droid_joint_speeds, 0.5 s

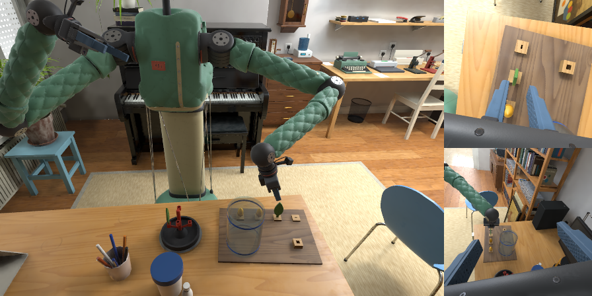R joints 58 39 -26 131 -90 69 -20, 609 -57 686, 26 89 -37, 91 -11 39, 110. L joints 52 70 -75 119 -126 94 139, 601 471 150, 1 38 -93, 100 -2 0, 27. Torso joints 792. Camera 1322 226 840, -84 2 -55, 2 100 2

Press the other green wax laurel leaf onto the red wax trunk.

[0.00, 0.00, 0.00, 0.00, 0.00, 0.00, 0.00, 0.00, -0.09, -0.01, -0.03, -0.10, -0.10, -0.13, -0.02, 0.75, 0.000]
